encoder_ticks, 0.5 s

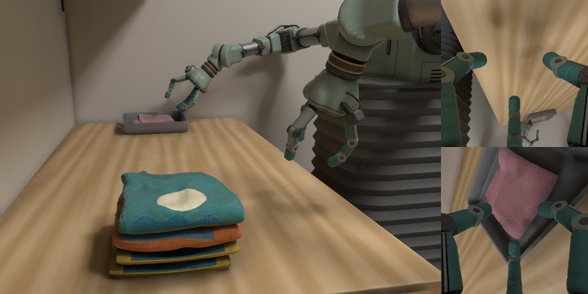R joints 72 80 -83 102 71 -45 -132, 568 -495 87, 72 0 -69, -69 0 -72, 65, tips 0 -41 146, 35 21 146, -35 20 147. L joints 116 75 -122 131 -106 68 64, 392 280 104, 20 -33 -92, 87 50 1, 79, tips 0 48 147, 41 -24 147, -41 -24 147. Torso joints 263. Base. Camera 681 962 289, -18 -95 -24, -98 18 0
2871,2955,1100,3205,2856,1531,546,65,0,-41,146,35,21,146,-35,20,147,3368,2900,665,3534,845,2823,2779,79,0,48,147,41,-24,147,-41,-24,147,263,0,0,2048

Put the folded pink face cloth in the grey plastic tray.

2881,2968,1104,3225,2879,1503,548,65,0,-41,146,36,21,147,-35,20,147,3368,2900,665,3534,845,2823,2779,80,0,48,147,41,-24,147,-41,-24,147,263,0,0,2048
